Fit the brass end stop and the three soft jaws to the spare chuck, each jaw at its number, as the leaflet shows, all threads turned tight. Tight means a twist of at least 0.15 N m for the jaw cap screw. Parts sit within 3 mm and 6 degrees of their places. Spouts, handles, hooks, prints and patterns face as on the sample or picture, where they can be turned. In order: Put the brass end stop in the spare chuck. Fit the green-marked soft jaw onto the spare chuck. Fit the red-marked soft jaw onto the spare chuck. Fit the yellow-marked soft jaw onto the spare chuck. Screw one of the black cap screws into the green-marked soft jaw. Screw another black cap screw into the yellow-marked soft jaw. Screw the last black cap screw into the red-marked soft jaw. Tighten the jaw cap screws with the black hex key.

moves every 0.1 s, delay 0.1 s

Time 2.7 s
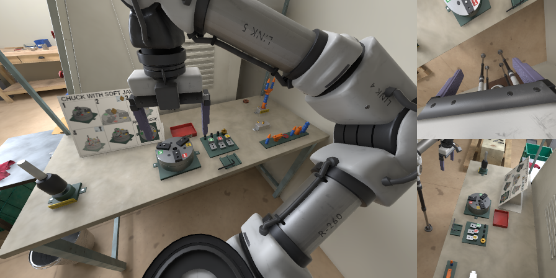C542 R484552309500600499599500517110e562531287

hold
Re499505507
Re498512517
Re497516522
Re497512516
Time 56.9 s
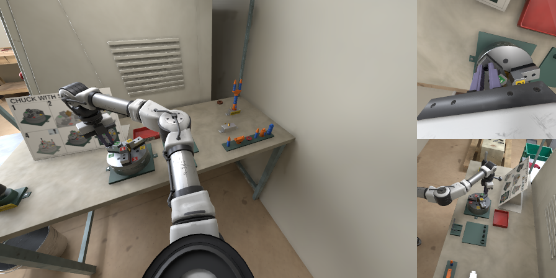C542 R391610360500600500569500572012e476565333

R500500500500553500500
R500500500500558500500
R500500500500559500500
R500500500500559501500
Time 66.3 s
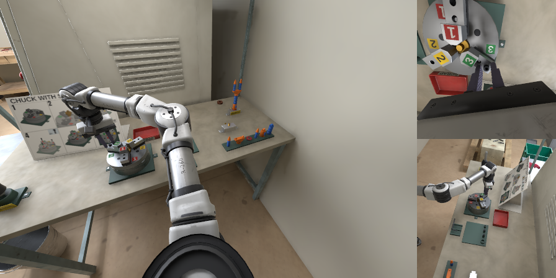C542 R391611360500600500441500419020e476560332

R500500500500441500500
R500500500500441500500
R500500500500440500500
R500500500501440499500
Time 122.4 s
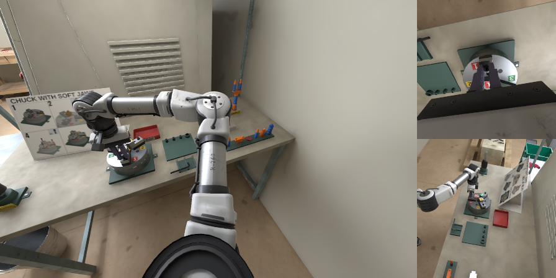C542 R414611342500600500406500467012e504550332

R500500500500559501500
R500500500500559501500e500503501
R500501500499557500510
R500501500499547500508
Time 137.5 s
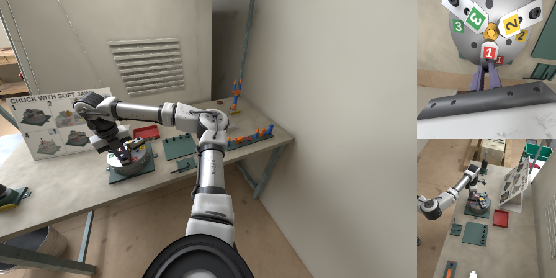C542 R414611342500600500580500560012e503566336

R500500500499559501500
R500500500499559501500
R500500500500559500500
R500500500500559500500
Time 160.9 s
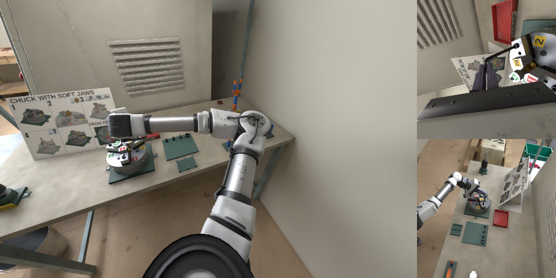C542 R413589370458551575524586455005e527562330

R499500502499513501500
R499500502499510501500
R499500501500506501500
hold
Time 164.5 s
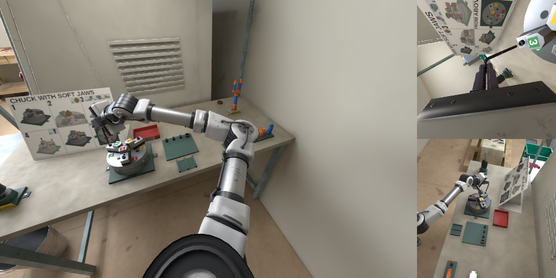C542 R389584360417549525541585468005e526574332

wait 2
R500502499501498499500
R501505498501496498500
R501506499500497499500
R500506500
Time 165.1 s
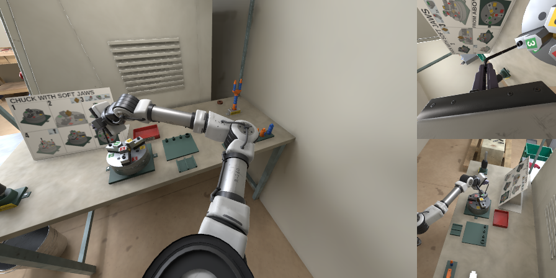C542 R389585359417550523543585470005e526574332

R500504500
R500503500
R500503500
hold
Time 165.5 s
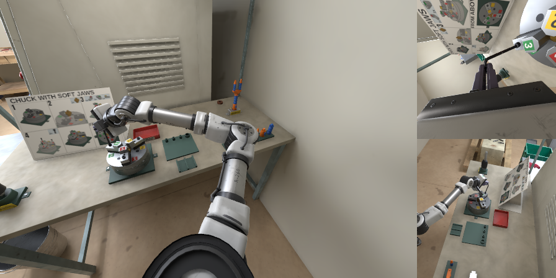C542 R389587359416550522543585470005e526575332

R499502502
R499502502501500499500
R499501498505500498500
R499502494509500497500
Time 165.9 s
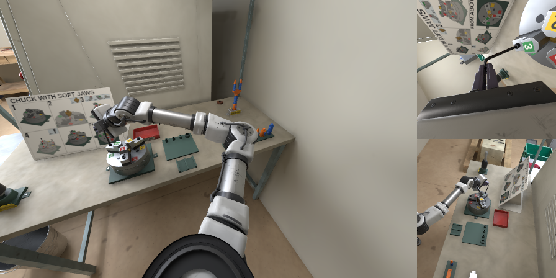C542 R389587359417551523544585471005e525575333

R498503493510500497500
R498503493509500497500
R498502496
R499501499502500499500
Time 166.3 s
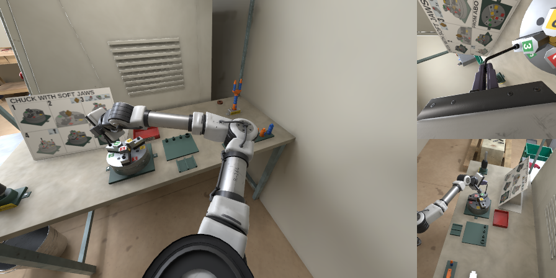C542 R388589356419550530547586482005e525572333

R500500500
hold
R500500500
R499500500500504500500
R499500501500509500500
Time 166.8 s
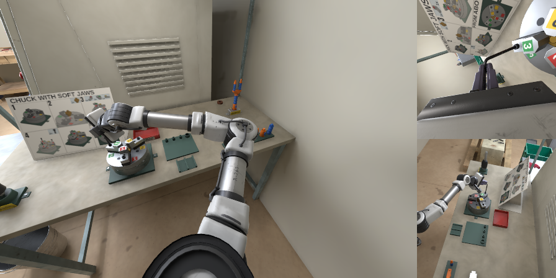C542 R388589356419551530547586482005e524572333

R498500501500512500500
R498500501500512500500
R498500501500512500500
R499499501500511501500
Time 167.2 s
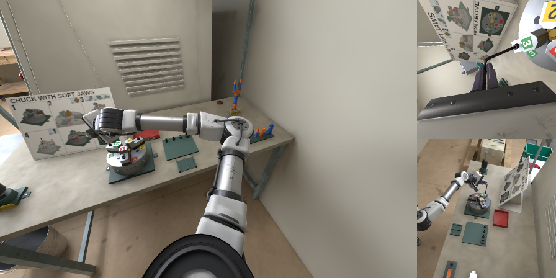C542 R387589357425551542545586476005e521571333

R499500501500510501500
R499500501500508500500
hold
hold
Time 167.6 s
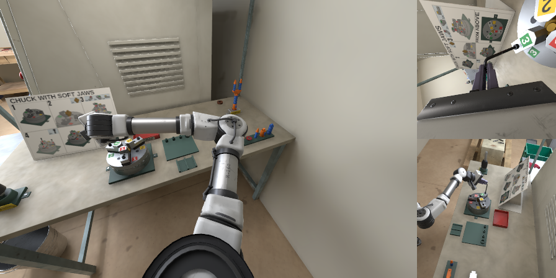C542 R387589357432551553541586470005e517570334

R499500500499501501500
hold
hold
R500500500500497500500
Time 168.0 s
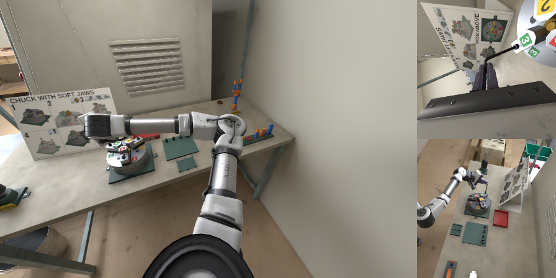C542 R387589357432551553540586469005e516570335

R500500499500494500500
hold
R500500499499498501500
hold
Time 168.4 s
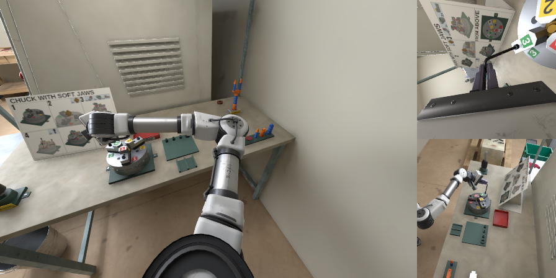C542 R387589357430551550542586472005e518570334

hold
R499498499
R499497499
R499494499
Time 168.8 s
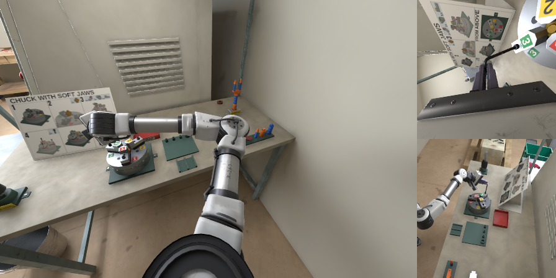C542 R387588357429551549542586471005e518570334

R500491499
R500487499
R503484499500498500500
R512486494499490500500
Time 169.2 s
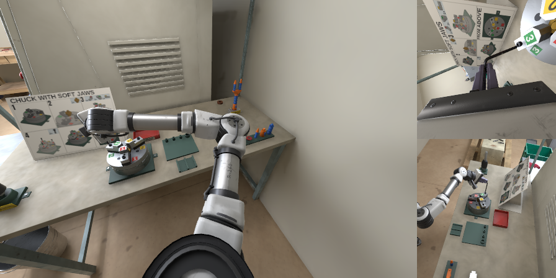C542 R387584357429551548542586471005e519567334

R523491487498482501500
R530495483496476502500
R532498481495472501500e540525487
R532499481495471501500
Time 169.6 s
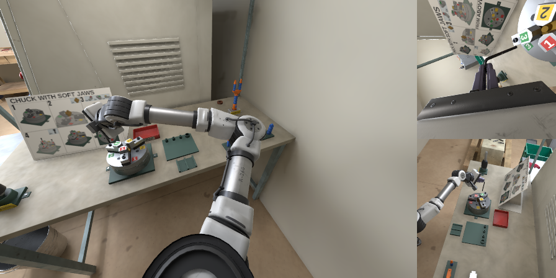C542 R397580351418551524548586480005e535573329

R531500481496472501500
R527501483496474501500
R522503485496478500500
R515508490497485499500
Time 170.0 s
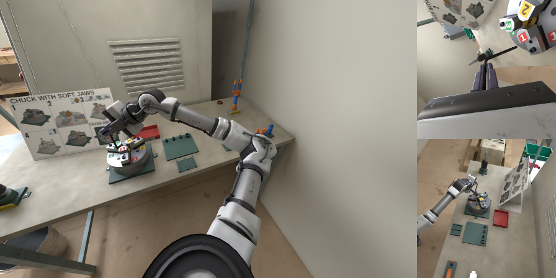C542 R410580343414550488551586494005e539588327

R508511494499491499500
R503508498
hold
R500501500
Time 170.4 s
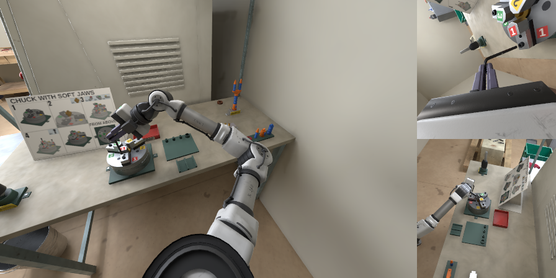C542 R413584341417550477552585499005e539592326

hold
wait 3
R500503499499499500500
R501505498
R500506498
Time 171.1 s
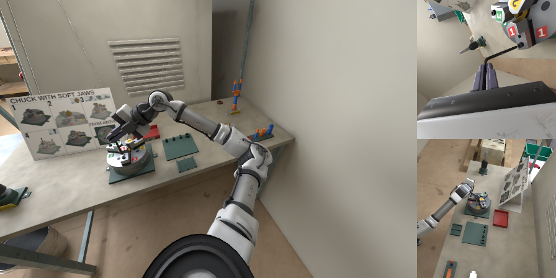C542 R413585341417550476552585499005e539593326

R500505499
R500505500
hold
R500502500
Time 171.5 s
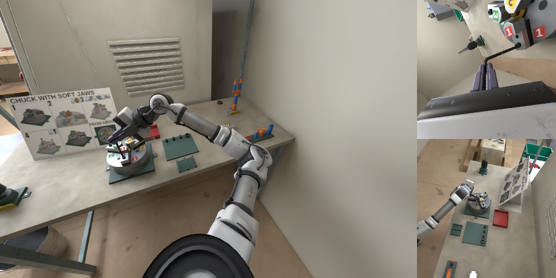C542 R413587340417550476552585499005e539594326

R500502500
R499502501
R498503501500500500500
R499503498504500502500
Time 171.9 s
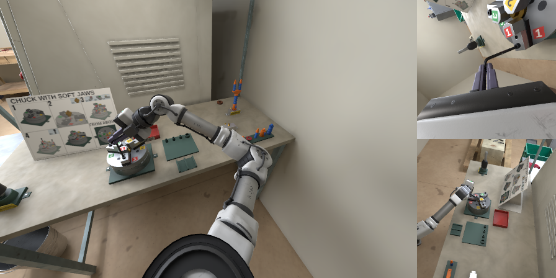C542 R413587341417550476552585499005e539595326

R502502494509500503500
R503503492511500502500
R502503493509500502500
R502502496505500501500
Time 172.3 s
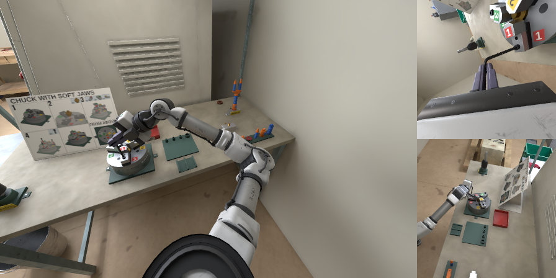C542 R413588339415550481549587508005e542596324

hold
hold
hold
R498500500500507500500
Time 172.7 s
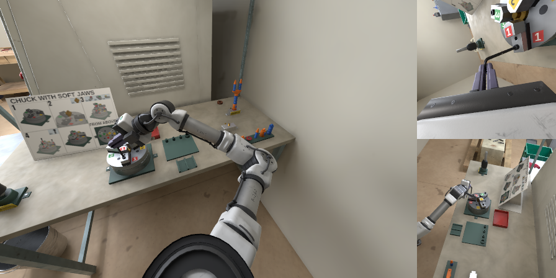C542 R414589337415550484548587511005e543596323

R497500500500513500500
R498500500500515500500
R497500499499516501500
R497500499499514501500
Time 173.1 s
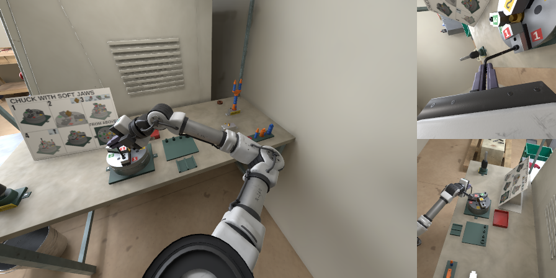C542 R413589338413550499550587503005e547592322

R498500499499511500500
hold
hold
R499499499498501501500
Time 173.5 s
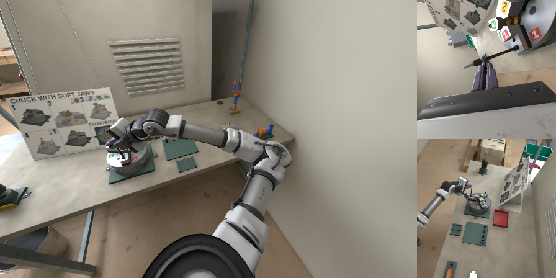C542 R413589338414550510550587498006e549586321

hold
hold
R499500499498498500500
R500500499498495500500
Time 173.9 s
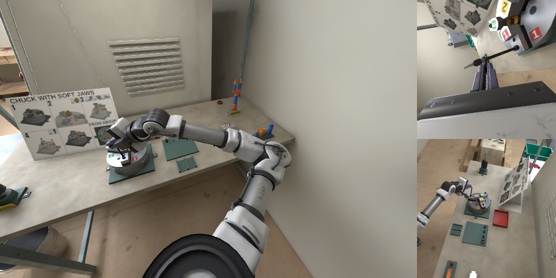C542 R413589338414550509550587498006e549586321

R500500498499496500500
hold
hold
R499500498498499500500
hold
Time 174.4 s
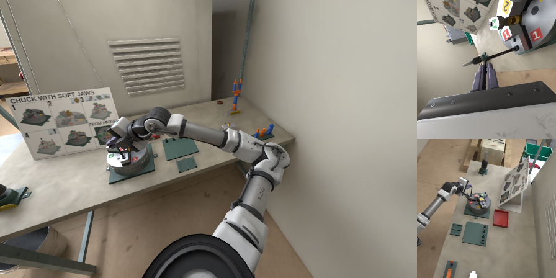C542 R413589338413550507550587500005e549587321

R500500498
R500499498
R500497498
R500494498
R500491498
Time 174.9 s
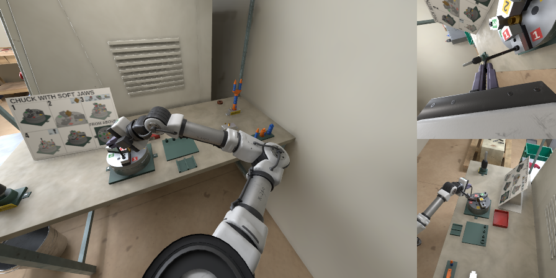C542 R413588338413550506550587500005e549587321

R500485498499500500500
R500481500500503498500
R501486501499513492500
R502493503498524486500
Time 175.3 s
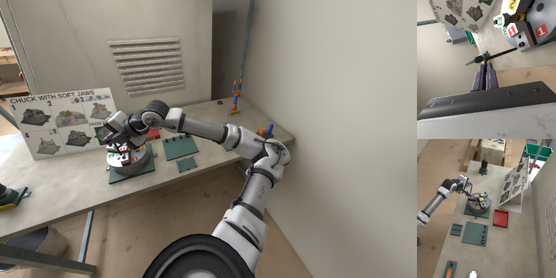C542 R413582338415552509552585496005e548576322

R504500506497530483500
R506503511494533482500
R508505515492534483500e461455506
R511506518490534484500e456486516
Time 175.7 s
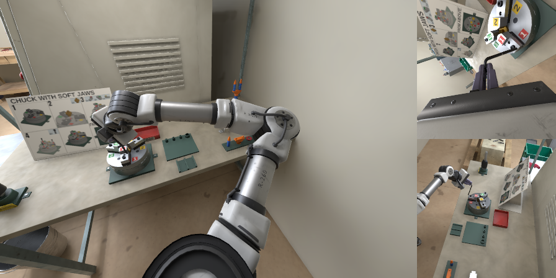C542 R415582341438570535564571470005e541552321

R516509520487535485500e458498517
R520512521485535486500e462501514
R523517521484534488500e471499509
R526521521482534490500e479498505
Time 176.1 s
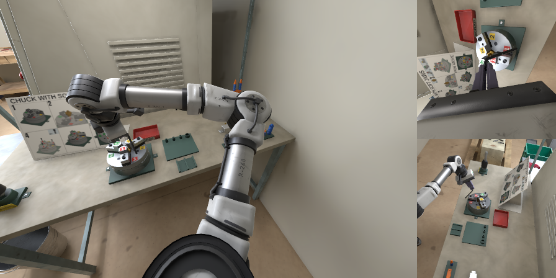C542 R421585349478588543551548428005e523549327

R530524520481534492500e488503504
R533526518481534494500e496505503
R536528515481535497500e506509502
R538528512480535500500e515515501
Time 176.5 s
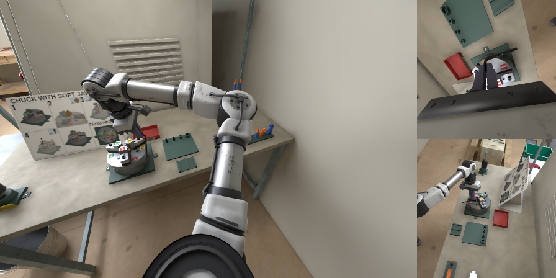C542 R434595357507598520510519402005e518549329

R541529507480534502500e524522500
R543529503481534504500
R544529498482535507500
R543530494483535509500
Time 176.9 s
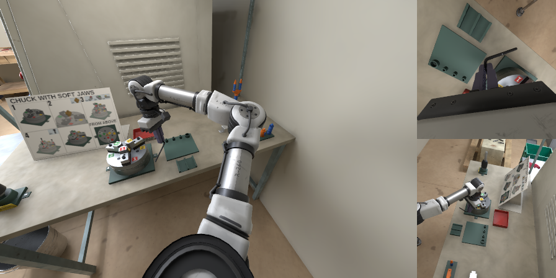C542 R451608361506599486459490409005e528558329

R542530489484534511500
R539530486485533512500
R530529486489528511500
R521528488493522509500
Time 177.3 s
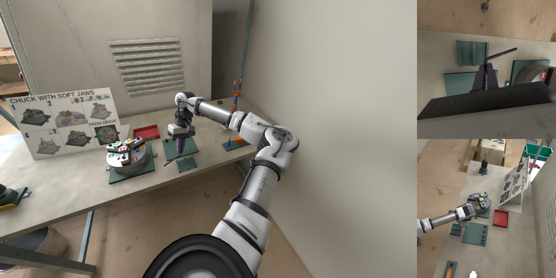C542 R471622356474590465422460452005e556576315

R512525492496513506500
R505521497
R501513499
R500504500500500500500
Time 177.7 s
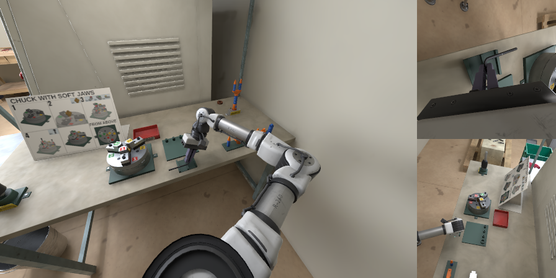C542 R475632353462586466419452467005e562583310

R500500500
hold
hold
hold
hold
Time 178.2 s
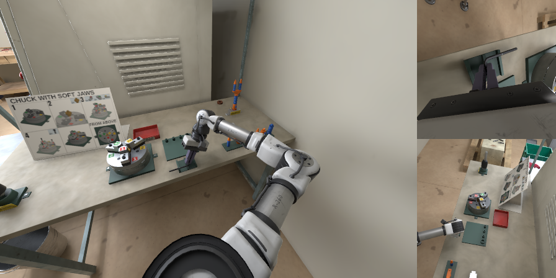C542 R475633353462586466419451467005e562583310

R501500500
R501502500500500501500
R501503500
R500504500500500501500
R499504500
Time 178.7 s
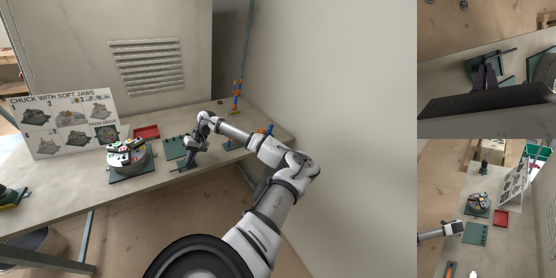C542 R476634353461586466419451467005e563584309

R498504499
R498503499
R500500500
hold
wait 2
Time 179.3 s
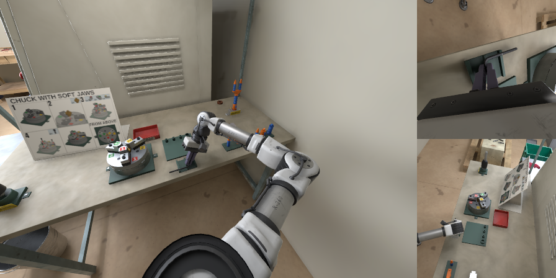C542 R475635353461586466420450467005e563585309

hold
hold
R500500500500500500510
R500500500500500500508
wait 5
R503496502
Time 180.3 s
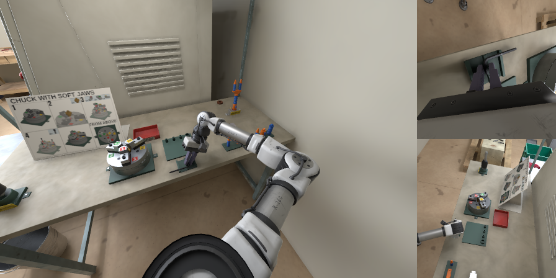C542 R475635353461586466420450467013e563585309

R505490504
R507482506501500499500
R508475506503500498500
R505468505506500496500
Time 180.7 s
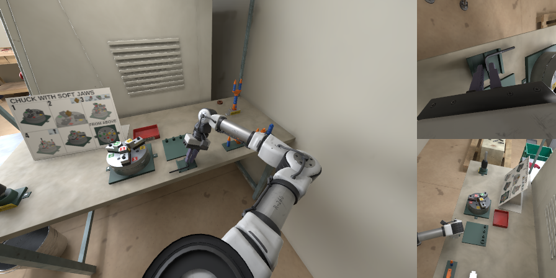C542 R477630354461586467419451467013e563582309

R502460503510499494500
R500458501512499492500
R499460500511499492500
R499468500509499493500
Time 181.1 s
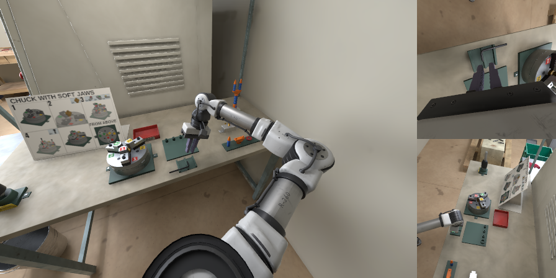C542 R479614356469593479416463461013e563569308

R500477500507500495500
R500487500504500497500
hold
hold
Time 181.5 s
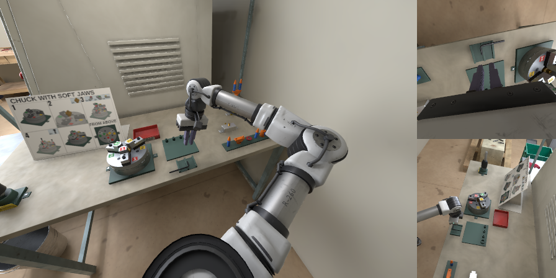C542 R479604356477597489414474457013e562560307

hold
hold
hold
hold
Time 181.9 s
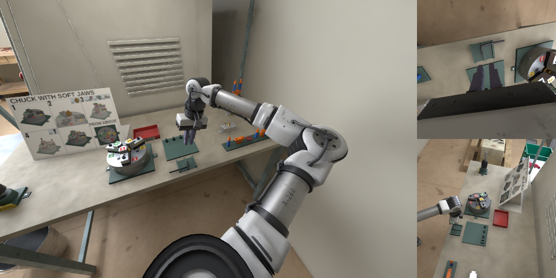C542 R479604356477597488414474457013e562560307

hold
hold
hold
hold
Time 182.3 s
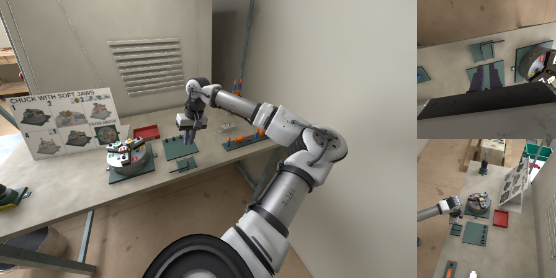C542 R479604356477597488414474457013e562560307

done
